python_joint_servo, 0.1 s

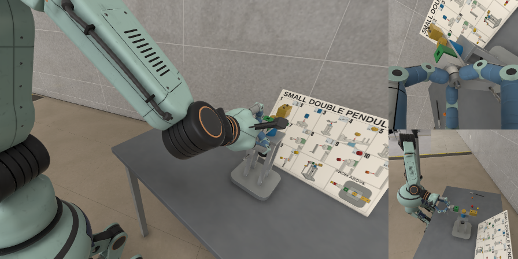R joints 55 8 123 107 54 45, 439 -317 277, 92 -4 -38, -38 -3 -92, 19, tips 0 -15 129, 17 8 132, -17 7 132. Torso joints 183. Base. Camera 38 -462 529, 61 56 -56, 69 -72 4
arm.servo_j([0.953, 0.139, 2.146, 1.875, 0.942, 0.786])
arm.gripper.move(0.019)
arm.move_thumb(0.000, -0.015, 0.129)
arm.move_index(0.017, 0.008, 0.132)
arm.move_middle(-0.017, 0.007, 0.132)
torso.move(0.183)
base.move(0.000, 0.000, 0.000)

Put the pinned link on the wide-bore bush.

arm.servo_j([0.952, 0.140, 2.145, 1.875, 0.941, 0.787])
arm.gripper.move(0.027)
arm.move_thumb(0.000, -0.020, 0.129)
arm.move_index(0.021, 0.009, 0.132)
arm.move_middle(-0.020, 0.009, 0.132)
